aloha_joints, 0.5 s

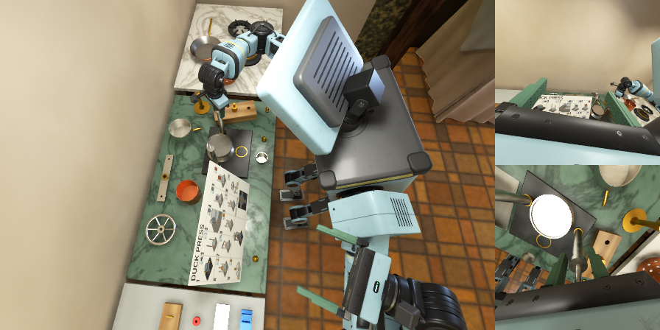R joints 106 54 -75 110 -91 99 20, 472 -274 980, 0 1 -100, 57 -82 -1, 39. L joints 55 68 59 142 -70 89 37, 265 332 1329, 87 -47 -15, -46 -88 8, 110. Torso joints 431. Base. Camera 390 316 1801, -3 -37 -93, -100 8 0
[0.963, 1.188, 1.029, 2.483, -1.219, 1.558, 0.648, 1.00, 1.846, 0.949, -1.317, 1.916, -1.597, 1.726, 0.343, 0.35, 0.431, 0.000, 0.000, 0.000]

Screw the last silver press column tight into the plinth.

[0.965, 1.192, 1.029, 2.481, -1.217, 1.556, 0.649, 1.00, 1.857, 0.951, -1.327, 1.921, -1.596, 1.721, -0.785, 0.35, 0.430, 0.000, 0.000, 0.000]
